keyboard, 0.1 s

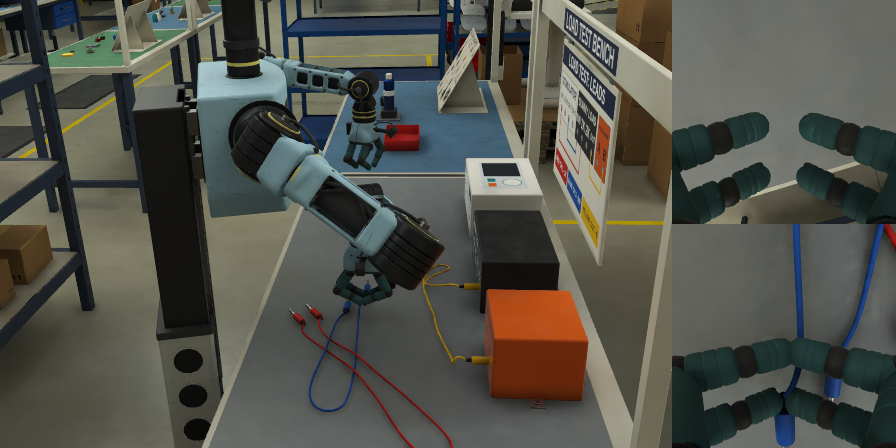R 31 746 1306, -1 100 -7, -99 0 13, 0, tips 19 -2 107, 19 9 107, -19 8 108, -19 -9 108. L 52 636 1812, 0 100 0, -50 0 -87, 16, tips 19 16 109, 19 -16 109, -19 -16 109, -19 16 109. Base. Camera 776, -2 40 92, 100 4 0

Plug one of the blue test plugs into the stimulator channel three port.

R> r1
